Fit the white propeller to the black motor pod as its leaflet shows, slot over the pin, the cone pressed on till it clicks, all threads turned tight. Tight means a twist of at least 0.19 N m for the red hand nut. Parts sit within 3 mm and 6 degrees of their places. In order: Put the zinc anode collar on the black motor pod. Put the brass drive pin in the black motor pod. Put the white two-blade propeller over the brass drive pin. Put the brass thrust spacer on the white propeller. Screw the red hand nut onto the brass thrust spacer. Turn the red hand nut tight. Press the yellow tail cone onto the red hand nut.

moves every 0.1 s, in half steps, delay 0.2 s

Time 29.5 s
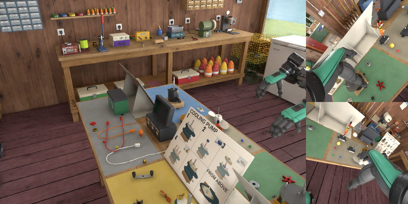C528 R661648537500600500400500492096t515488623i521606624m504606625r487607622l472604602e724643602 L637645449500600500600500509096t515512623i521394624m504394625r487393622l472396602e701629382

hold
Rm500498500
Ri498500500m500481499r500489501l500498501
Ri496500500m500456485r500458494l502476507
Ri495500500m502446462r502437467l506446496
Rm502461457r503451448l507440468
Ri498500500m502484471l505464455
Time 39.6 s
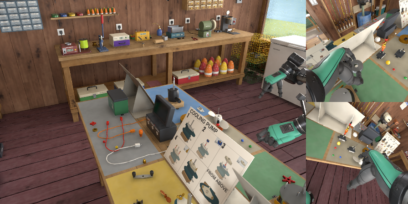C528 R661648537500600500400500492072t515488623i515606624m506544574r490540566l478539559e724643602 L617650439497590543600500507026t516481607i517425608m506455563r490457555l478458551e706639373

B500499500
B501496501
B501491502
B502486503
B503481503
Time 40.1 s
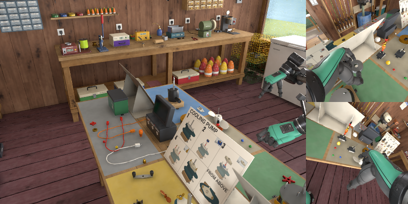C528 R661648537500600500400500492072t515488623i515606624m506544574r490540566l478539559e724643602 L617650439497590543600500507026t516481607i517425608m506455563r490457555l478458551e706639374

B504476504
B504471505
B505467507
B506462507
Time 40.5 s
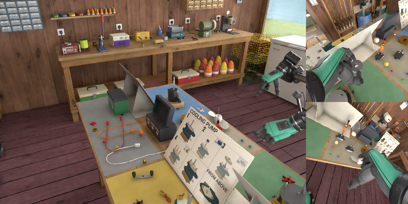C528 R659648543500600500400500491072t515488623i515606624m506544574r490540566l478539559e721643609 L616650445496590543600500508026t516481607i517425608m506455563r490457555l478458551e706639380

B507458508
B507453509
B508450510
B509446510
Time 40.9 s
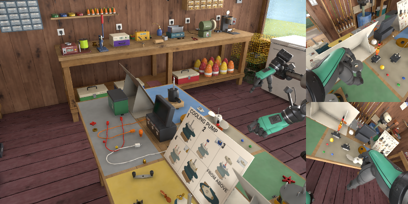C528 R654648555500600500401500489072t515488623i515606624m506544574r490540566l478539559e715643623 L613650457496590543599500510026t516481607i517425608m506455563r490457555l478458551e704639394

B509442510
B510438511
B510436512
B511433513
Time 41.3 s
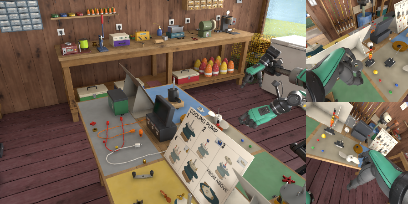C528 R647648573500600500401500486072t515488623i515606624m506544574r490540566l478539559e706643642 L608650473494590543599500513026t516481607i517425608m506455563r490457555l478458551e702639413

B511430513
B512428513
B512426514
B512424514
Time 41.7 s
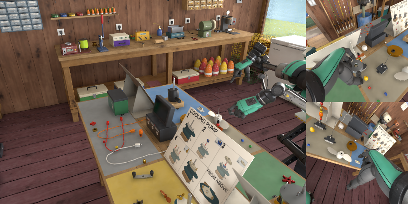C528 R637648595500600500402500482072t515488623i515606624m506544574r490540566l478539559e693643666 L602650494493590543599500516026t516481607i517425608m506455563r490457555l478458551e697639437

B512423515
B513422515
B513421515
B513421514
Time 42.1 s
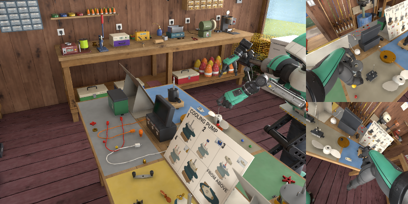C528 R625648620500600500402500479072t515488623i515606624m506544574r490540566l478539559e679643693 L594650518491590542598500520026t516481607i517425608m506455563r490457555l478458551e692639464

B513421515
B513421515
B513421515
B513422514
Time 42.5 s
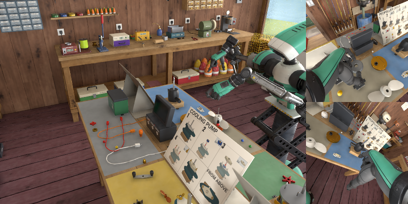C528 R611648646500600500403500475072t515488623i515606624m506544574r490540566l478539559e662643721 L585650542489590542597500524026t516481607i517425608m506455563r490457555l478458551e684639492

B512424514
B512425514
B512427514
B512429514
